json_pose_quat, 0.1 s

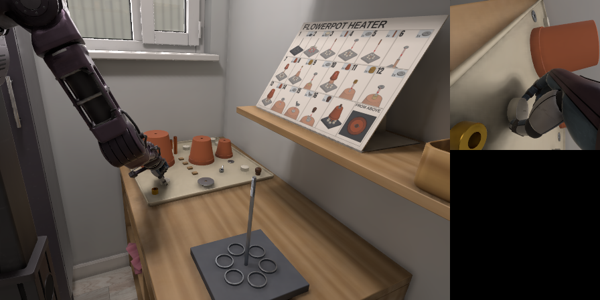R 367 -425 802, 3 -47 -88, 100 5 0, 20, tips 12 16 104, 13 61 105, 5 37 58, -8 34 53, -17 33 48. Base. Camera -616 -311 1319, 87 -32 -37, -33 -94 5
{"arm": {"position": [0.367, -0.425, 0.802], "rotation": [0.179, 0.669, 0.702, -0.168], "gripper": 0.020, "thumb": [0.012, 0.016, 0.104], "index": [0.013, 0.061, 0.105], "middle": [0.005, 0.037, 0.058], "ring": [-0.008, 0.034, 0.053], "little": [-0.017, 0.033, 0.048]}, "base": [0.000, 0.000, 0.000]}

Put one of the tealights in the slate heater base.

{"arm": {"position": [0.367, -0.424, 0.812], "gripper": 0.005, "thumb": [0.013, 0.029, 0.102], "index": [0.014, 0.049, 0.103], "middle": [0.005, 0.037, 0.056], "ring": [-0.008, 0.034, 0.051], "little": [-0.017, 0.033, 0.046]}}
